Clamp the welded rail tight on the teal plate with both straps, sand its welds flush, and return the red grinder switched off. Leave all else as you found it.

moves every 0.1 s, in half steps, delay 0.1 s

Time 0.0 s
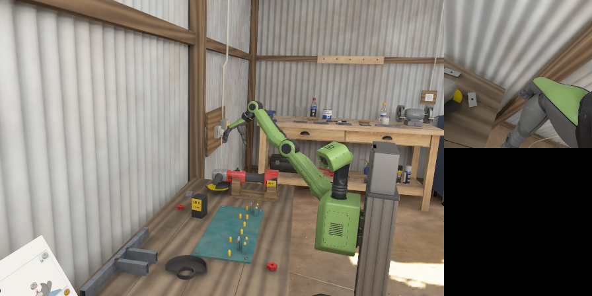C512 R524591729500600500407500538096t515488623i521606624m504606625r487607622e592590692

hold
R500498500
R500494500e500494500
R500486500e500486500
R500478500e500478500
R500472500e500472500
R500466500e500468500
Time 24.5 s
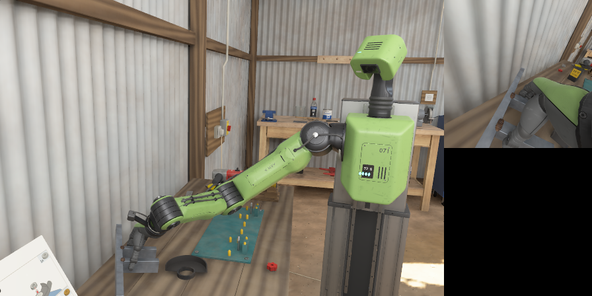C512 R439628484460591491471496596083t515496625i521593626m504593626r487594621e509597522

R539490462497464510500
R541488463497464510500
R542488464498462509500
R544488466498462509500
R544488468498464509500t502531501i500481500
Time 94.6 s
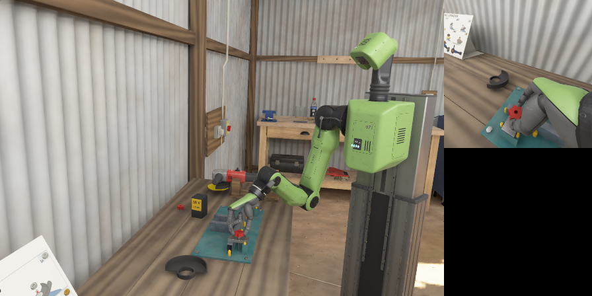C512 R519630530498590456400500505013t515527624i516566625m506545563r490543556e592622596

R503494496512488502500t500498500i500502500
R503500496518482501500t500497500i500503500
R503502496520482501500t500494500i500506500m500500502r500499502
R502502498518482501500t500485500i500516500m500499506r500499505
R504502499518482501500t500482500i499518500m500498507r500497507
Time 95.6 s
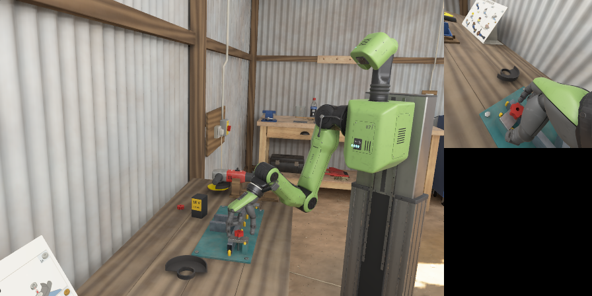C512 R521630530504598482403500475045t515506624i515588626m506543573r490540565e588621589

R506502501515476506500
R506500501515478506500
R506500501513478506500
R509500507511482506500
R511500520508494503500
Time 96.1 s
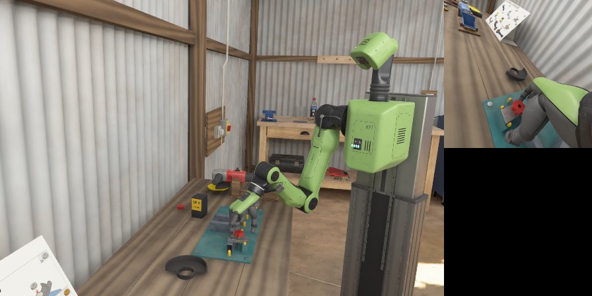C512 R522631531501600497411500455046t515506624i515588626m506543574r490540566e588621587

R516500531502504500500
R523500534500508500500
R530500529i500496500
R534500515500498498500i501492500
R533500497500490500500i502491501
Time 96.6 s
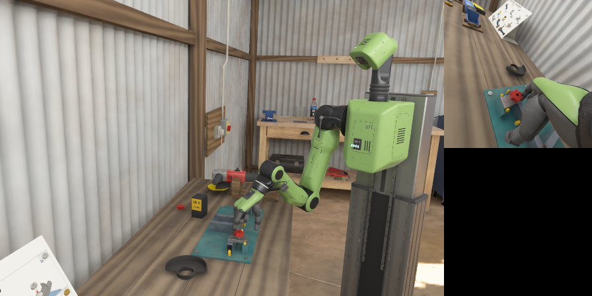C512 R527631538500600500411500455049t515506624i513594625m506543574r490540566e591622594

R527500482500486500500i503492501
R515500470500486500500
R499500464500488498500
R487502466500492498500i502504500
R474502474i502508500
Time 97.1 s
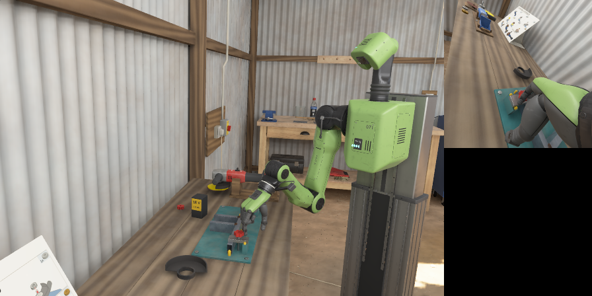C512 R532630534500600500415500447041t515506624i515580625m506543574r490540566e596623590

R466502485500504500500i500511500
R464502500500510500500i499514500
R469502517500514500500i497515499
R477502533500516500500i494516499
R490502541500514500500i493506498
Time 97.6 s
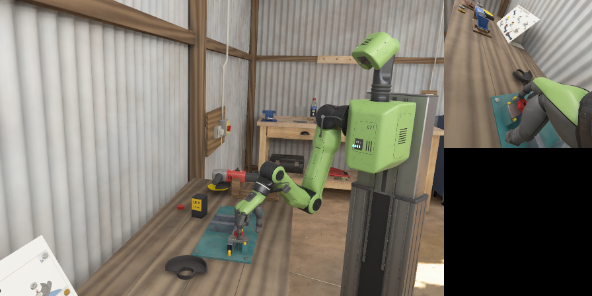C512 R526630531500600500414500449046t515506624i521590626m506543574r490540566e591621587

R511500536500510500500i495499500
R525498522500504500500i497496500
R531498507500496500500i500494501
R529500494500490500500i502491501
R525500482500486500500i504490502
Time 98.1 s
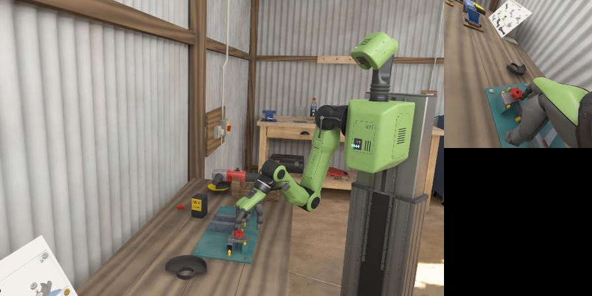C512 R529631538500600500411500454049t515506624i511595624m506543574r490540566e594622594

R517500468500484500500i504493501
R502500460500486500500i504498501
R485502463i503502500
R471502475i502506500
R465502489500504500500i500509500
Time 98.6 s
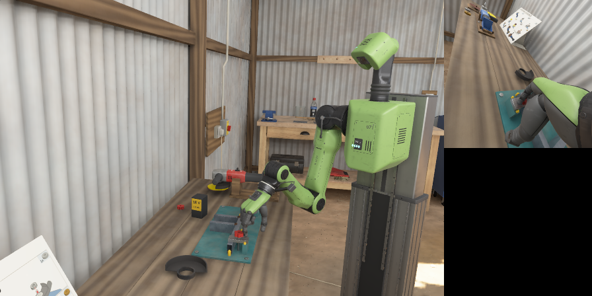C512 R531630532500600500416500446041t515506624i516580626m506543574r490540566e595622588

R465502503500510500500i499511500
R471500518500514500500i498513499
R477502533502514500500i496513499
R492502539500514498500i495504499
R511500536500510500500i496498500
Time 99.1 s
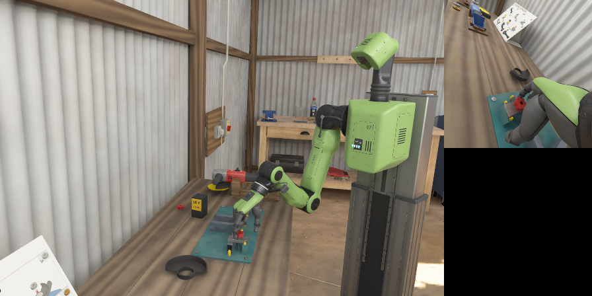C512 R525631533500600500413500451049t515506624i519595625m506543574r490540566e590621589

R525498522i496494500
R531498509500496500500i496492500
R531500497500490500500i498490501
R525500482500486500500i501490501
R517498468500484500500i502492501
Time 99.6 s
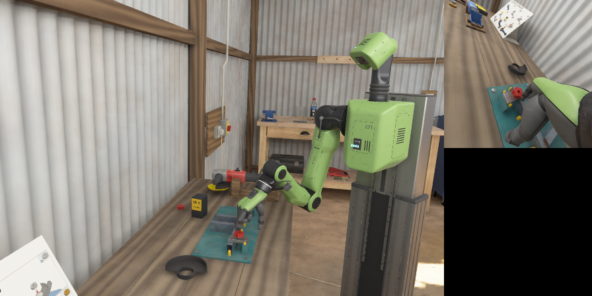C512 R530631539500600500412500453048t515506624i512593624m506543574r490540566e594622594

R502500460500486500500i502497500
R485502463500490500500i502502500
R474502474500498500500i502506500
R466502487500504498500i501511501
R463502502500510498500i499516500
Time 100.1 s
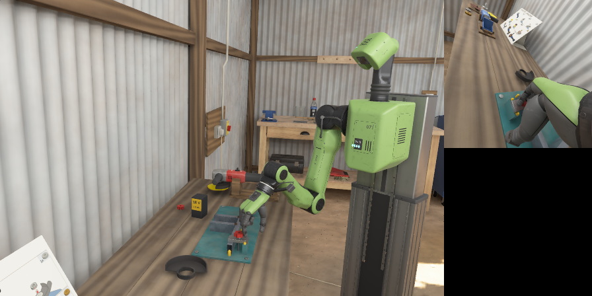C512 R530630531500600500416499445039t515506624i516575625m506543574r490540566e594622587

R465502515500514500500i498520500
R473502532500514500500i495523499
R479504543502514502500i492525498
R488504549502512502500i488526497
R497504546i483523496
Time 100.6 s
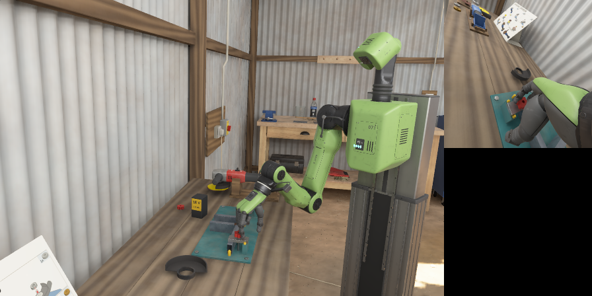C512 R528630532500600500413500452041t515506624i527581626m506543574r490540566e591622589

R503504535500504500500i477517495
R507502519500500500500i471509496
R506500503500496500500i468501497
R498498490500494500500i469495498
R487498482500496500500i475492498
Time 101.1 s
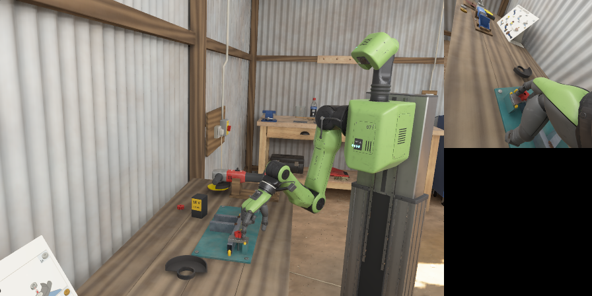C512 R533631535500600500415500448052t515506624i525602624m506543574r490540566e597623592

R474498484500498500500i482491498
R463500492500504500500i488493498
R458500500500510500500i490497498
R459500514500514500500i490499498
R466500527500516502500i490500498
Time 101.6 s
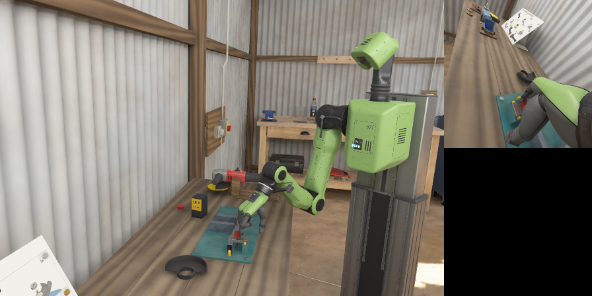C512 R529630529501600500417500445045t515506624i512588625m506543574r490540566e593622585

R478500539500518500500i491495499
R494500540500516500500i492494499
R511500534i493492499
R525500522i494491499
R529498508500496500500i495494499
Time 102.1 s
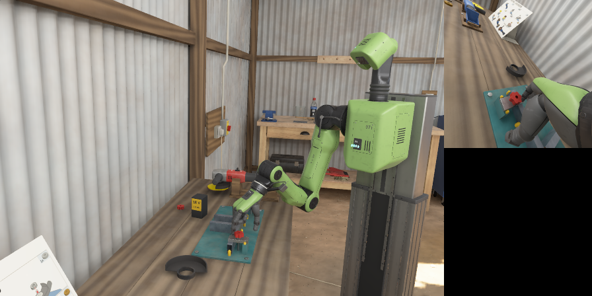C512 R526631537500600500411500455047t515506624i512591625m506543574r490540566e591622593

R526500500500492500500i495494500
R517500496
Ri496496500
hold
Ri496500499
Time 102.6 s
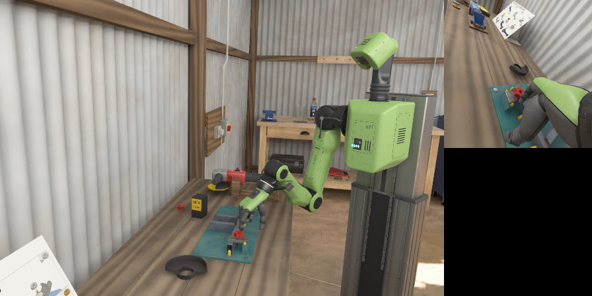C512 R531631538500600500412500452044t515506624i512585625m506543574r490540566e595622594

R500500498i497501499
R503500496
R505500495500498500500i498503500
R507500493500496500500
R507500491500494500500i498504500
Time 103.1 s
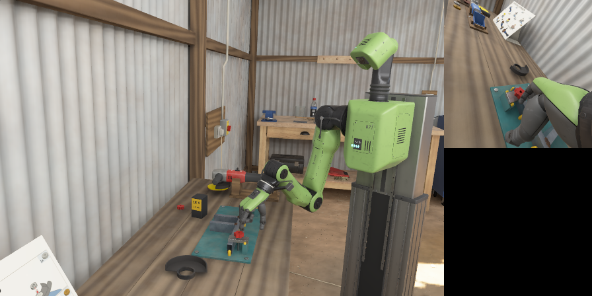C512 R531631538500600500412500452044t515506624i512585625m506543574r490540566e595622594

R506500489500494500500i499503499
R504500488500494500500i500503499
R502500486500494500500i500504499
R500500486500494500500i501505500
R498500486i501506500
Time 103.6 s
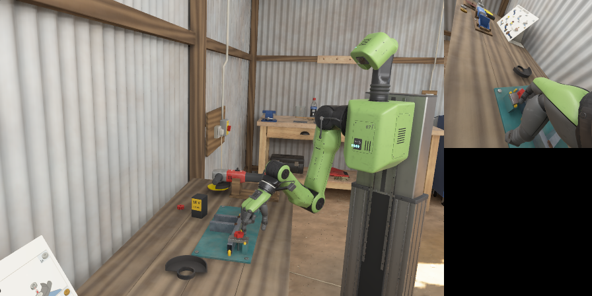C512 R533631536500600500415500448044t515506624i512585625m506543574r490540566e596623592

R496500485500496500500i502507500
R494500485500496500500i502508500
R492500487500496500500
R492502487i501509499
R490502488500498500500i500510499
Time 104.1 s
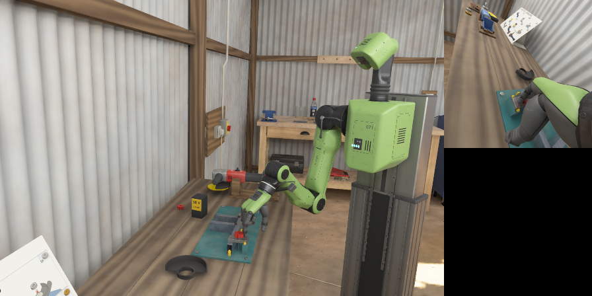C512 R532630533500600500416500445044t515506624i516585626m506543574r490540566e596623588

R487500490i500510499
R487498492i499509499
R487500494i498507499
R486500496
R484500496500502500500i497503499
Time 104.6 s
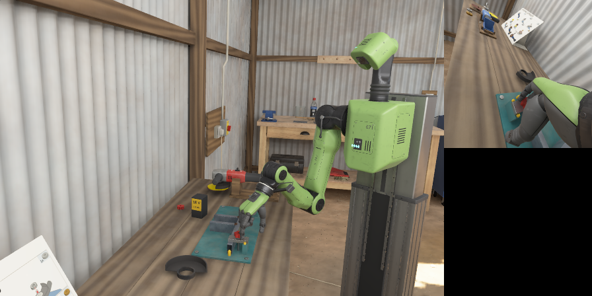C512 R530631531500600500417500444047t515506624i517592625m506543574r490540566e594622587

R484500498i498501499
R486500500500504500500
R488500502i498500500
R487498504500504500500i498499500
R487500506500504500500i498498500
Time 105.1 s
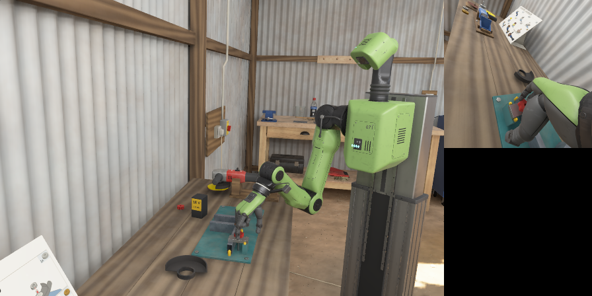C512 R527631530500600500416500446048t515506624i515593625m506543574r490540566e592622586

R489500506500504500500i499497500
R491500507500506500500i499497500
R493500509i499497500
R492500511500506502500i499496500
R495500509
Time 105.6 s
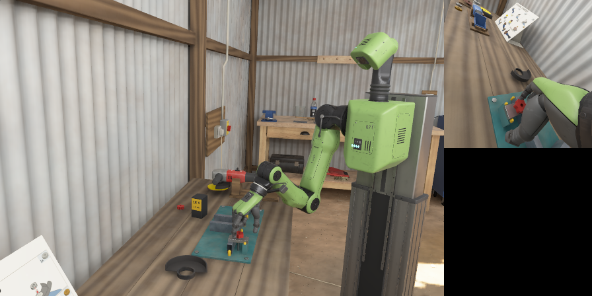C512 R525631531500600500414500449047t515506624i515591625m506543574r490540566e590621587

Ri499496501
Ri500496501
hold
Ri500495500
R494500499
R481500491i500495500
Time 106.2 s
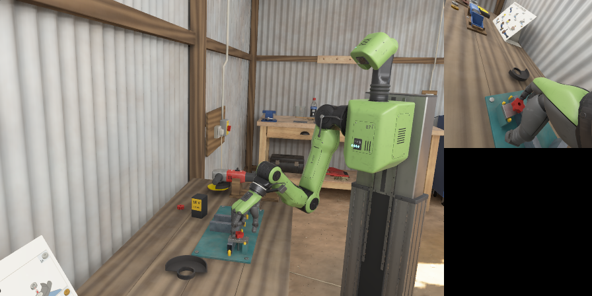C512 R524631532500600500413500451046t515506624i515589625m506543574r490540566e589621588

R474500484
R478500485500502500500i501500500
R485498490i500503500
Ri500503500
R498500500500500500500i500502500
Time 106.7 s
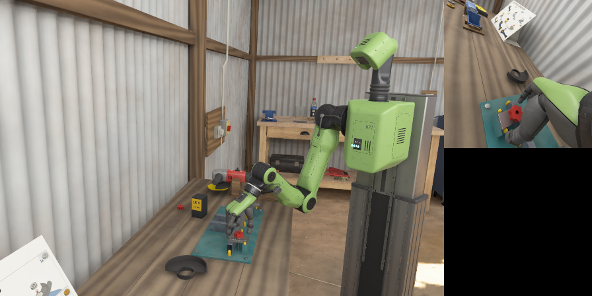C512 R519631529500600500413500451044t515506624i515586625m506543574r490540566e585620585

hold
R500500500
hold
hold
R502502498506490503500t500503500i500498500
R503504496511480506500t500505500i500495500
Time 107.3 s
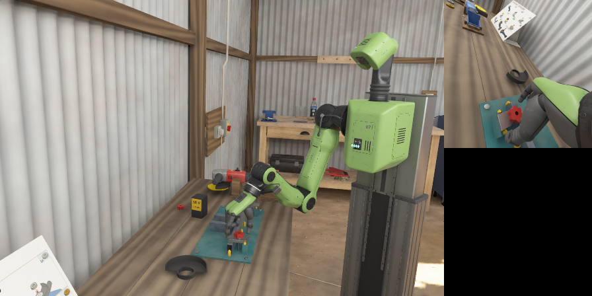C512 R519631529500600500413500451045t515506624i515588625m506543574r490540566e585620585

R503502496513476508500t500505500
R503500496511478508500t500505500i500495500
R500500498505486505500t500505500i500495500
R500500500502496502500i500495500
R500500500t500504500i500495500
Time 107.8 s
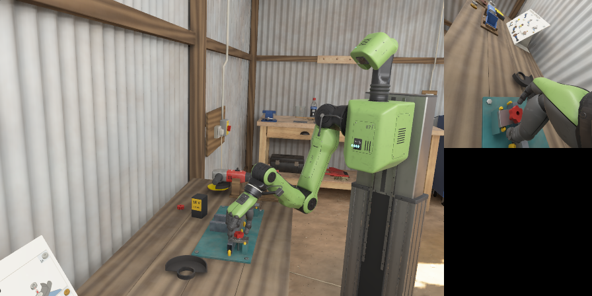C512 R519631529493599508422500437036t515512624i515581625m506543574r490540566e586620583

Rt500503500i500495500
Rt500504500i500495500
Rt500504500i500495500
Rt500504500i500495500
Rt500504500i500495500
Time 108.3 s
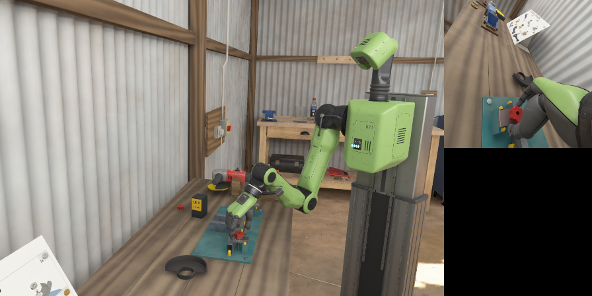C512 R519631529493599508422500437026t515518624i515574625m506543574r490540566e586620583

Rt500504500i500495500
Rt500504500i500495500
R500500500500502500500t500504500i500495500
Rt500504500i500495500
Rt500504500i500494500
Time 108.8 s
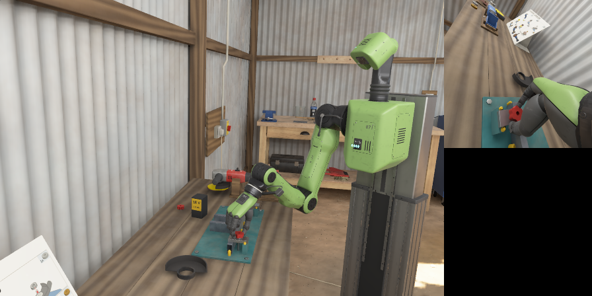C512 R519631529493599508422500437017t515523624i515567626m506543574r490540566e586620583

R500500500500502500500t500501500i500499500
R500500500498506498500t501510498i502489497m500500499r500500499
R500500502495510495500t502521494i504478492m500500497r500500497
R500500502491518495500t503529490i505470487
R500500502487524492500m500500497r500500497
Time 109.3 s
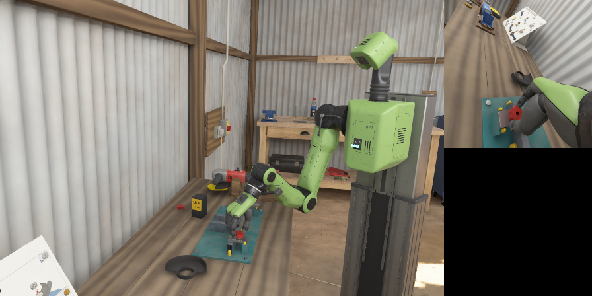C512 R519631529496600506418500442013t515526624i516564626m506544572r490540564e586620584

R500498502485526492500t504529490i504470487m500500497r500500497
R499498504485528492500m500500497
R499500504483528491500t506529490m500500497r500501497
R499500504483528493500i504471487m500500497r500501497
R501500504481528493500
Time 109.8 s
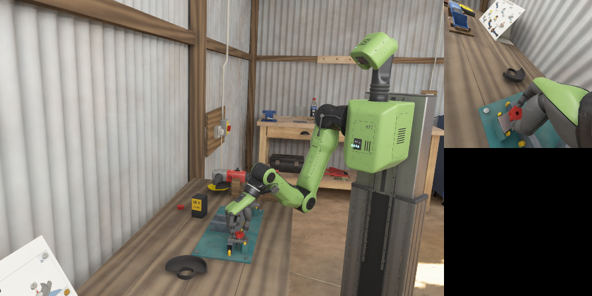C512 R519631529503600491407500464012t512526624i517563626m507544568r490541560e585620586

R501500504481528495500t507529489m500500497r500501497
R501500504479528495500
R501500504476528496500
R501500504474528498500m500501498r500501499
R501500504474526498500
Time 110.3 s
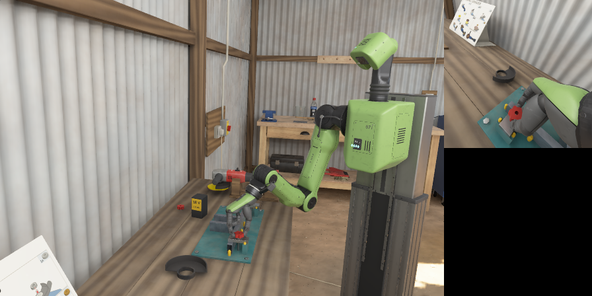C512 R519631529503596471401500489012t513527624i516564625m507544564r490542556e588621591

R501500504476522500500
R502500502478518501500
R502500502480514501500t508529490
R502502502480514501500
R502502502477514503500
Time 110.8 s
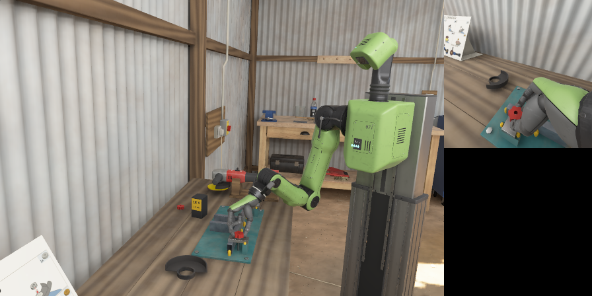C512 R519631530496587450400500509013t514527624i516564625m507545563r490543556e594622599

R502502502473514506500
R504502503469514505500
R502502502469512505500
R502502502479508503500
hold
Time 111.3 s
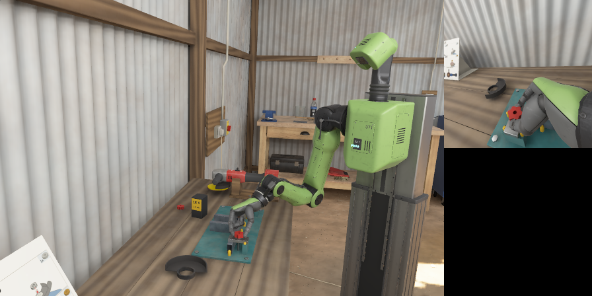C512 R519632530487573433402500519013t515527624i516564625m507545563r490543556e599622606

R500498498
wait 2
Rt503515496i502485495
R500498498502498500500t500501500i500500501
R499496496512494500500t500499500i500501500
R499496494525490498500t500497500i500502500
R499496492531486495500t500497499i500503499
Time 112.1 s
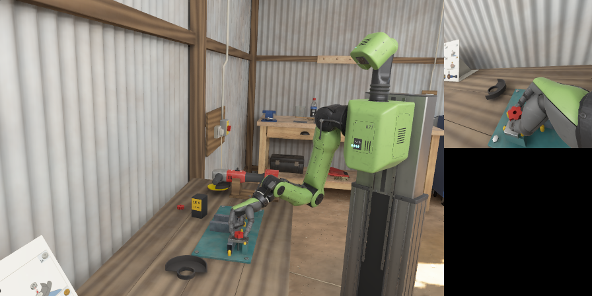C512 R519631530488574434402500518015t515525624i515566626m507545563r490543556e599622606

R503496492533482497500t500493500i500508500m500499503r500499502
R505496495531480499500t500487500i500516499m500500506r500498506
R503496496529480498500t500483501i500520500m500500506r500498508
R502498498527480498500m500500506r500498506
R505498497522480499500i500507500m500499505r500499505
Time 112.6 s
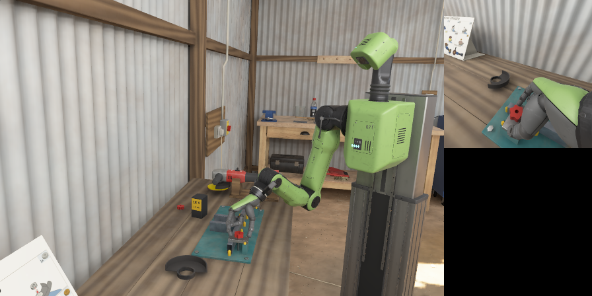C512 R520631529499591458400499500040t515510625i515585626m507544569r490541562e592622595

R505498497520480501500m500499504
R504498499520480503500m500500503
R504498499520478503500
R504498499518478503500
R504498499518478503500
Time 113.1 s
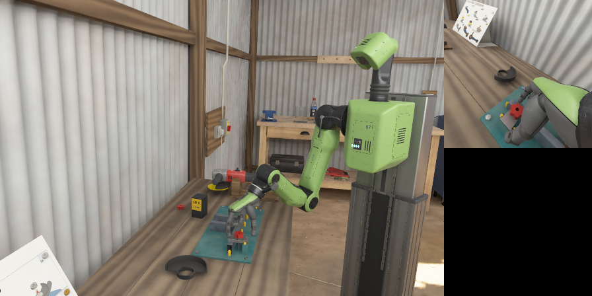C512 R521631530504597475401499483046t515505625i515588625m507544574r490540566e589621591

R504500501517478505500
R504500501515476506500
R506498499515476506500
R506498499515476506500
R504500501517476507500
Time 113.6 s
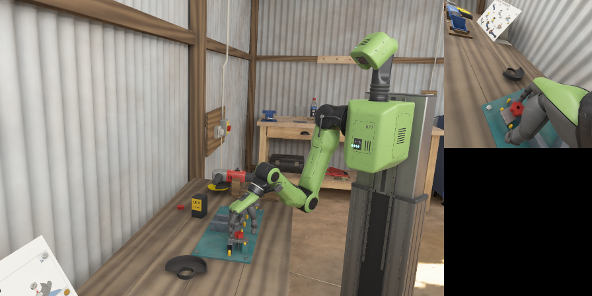C512 R522631530503600491407499462046t515505625i515588625m507544574r490540566e588621588

R504500503514482504500
R505500507
R504500511
R504500511500504500500
R504500511
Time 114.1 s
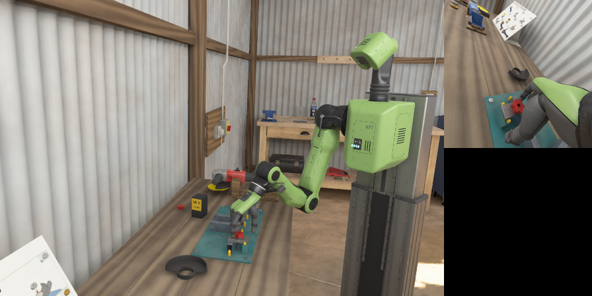C512 R523631532500600500413500451047t515505625i515589625m507544574r490540566e588621588

R502500510500504500500i500498500
R502500510500504500500i500497500
R502500510500504500500
R502500510500504500500i500497500
R504500511
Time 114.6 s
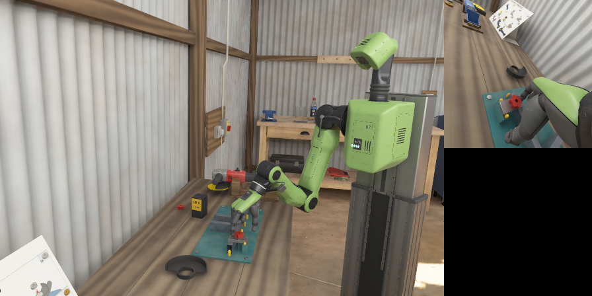C512 R524631535500600500411500454047t515505625i515590625m507544574r490540566e589621591

R506500511500502500500
R509500509i500496501
R509500507
R511500508i500495501
R511500506i500494500
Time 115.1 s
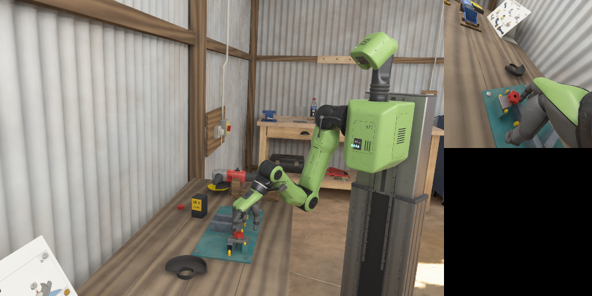C512 R525631537500600500410500456047t515505625i514590625m507544574r490540566e590622593

R511500506
R512498504i501495500
R514498502500498500500
R512500498500496500500
R512500498500496500500i501501500
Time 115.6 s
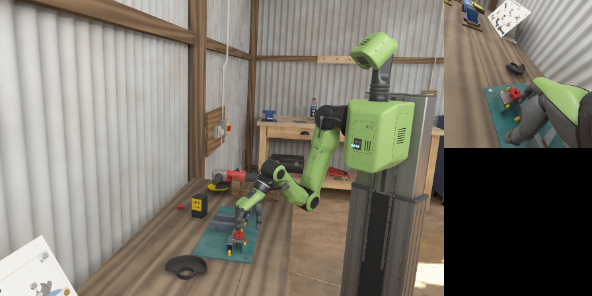C512 R528630539500600500411500455045t515505625i515585625m507544574r490540566e592622595

R510500498500496500500i500503500
R510500498500496500500i500504500
R509500495500496500500
R509500491500496500500i500503500
R508500489500494500500i501503500
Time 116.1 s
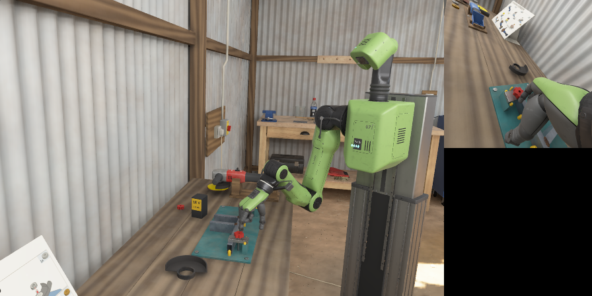C512 R531631538500600500412500452046t515505625i514587625m507544574r490540566e595622594

R506500489500494500500i502503500
R506500489500494500500
R504500486500494500500i502504500
R502500486
R500500486500496500500
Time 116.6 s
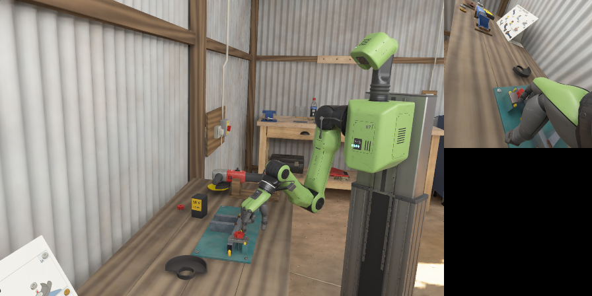C512 R533631536500600500415500448045t515505625i515586626m507544574r490540566e596623592

R498500486500496500500i501506499
R496500485500496500500
R494500485500496500500i501508499
R492500485500496500500i501509499
R490500486i501510499
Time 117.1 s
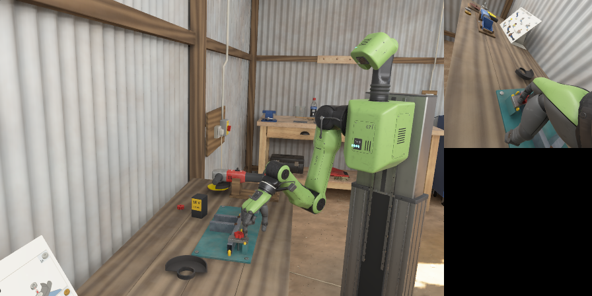C512 R533630534500600500416500446045t515505625i516585625m507544574r490540566e596623590

R488500486500498500500
R488500488i499512499
R485500490i498513499
R485502494i498509499
R488500496500502500500i498502500
